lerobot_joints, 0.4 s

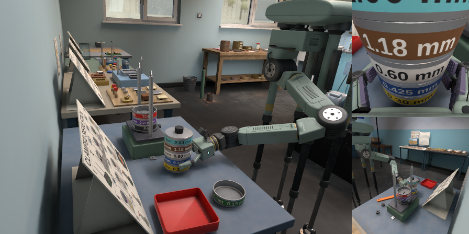R joints -87 72 119 118 27 -39 83, 795 139 40, 97 0 -24, 0 -100 0, 101. Torso joints 617. Base. Camera 1114 875 525, -36 -86 -37, -93 37 5
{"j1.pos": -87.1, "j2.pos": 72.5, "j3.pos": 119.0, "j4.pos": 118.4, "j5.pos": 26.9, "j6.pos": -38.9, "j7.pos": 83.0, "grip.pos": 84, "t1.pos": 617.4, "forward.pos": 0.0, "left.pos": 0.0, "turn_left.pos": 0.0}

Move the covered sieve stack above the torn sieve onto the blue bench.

{"j1.pos": -87.1, "j2.pos": 71.8, "j3.pos": 119.3, "j4.pos": 117.7, "j5.pos": 27.7, "j6.pos": -38.6, "j7.pos": 82.8, "grip.pos": 100, "t1.pos": 617.6, "forward.pos": 0.0, "left.pos": 0.0, "turn_left.pos": 0.0}
